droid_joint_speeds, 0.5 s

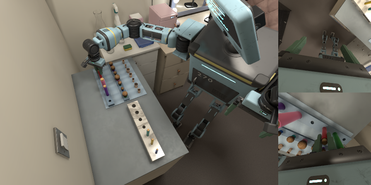R joints 104 79 -78 77 88 -92 -22, 453 -618 92, 0 0 -100, 34 -94 0, 16. L joints 147 43 -83 114 126 -106 78, 362 180 343, 0 0 -100, 0 -100 0, 110. Torso joints 429. Base. Camera 758 58 818, -41 -40 -82, -69 73 -1

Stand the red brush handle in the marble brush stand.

[0.09, -0.01, 0.08, 0.01, -0.02, -0.16, 0.01, 1.00, 0.00, 0.00, 0.00, 0.00, 0.00, 0.00, 0.00, 0.00, 0.000, 0.000, 0.000, 0.000]
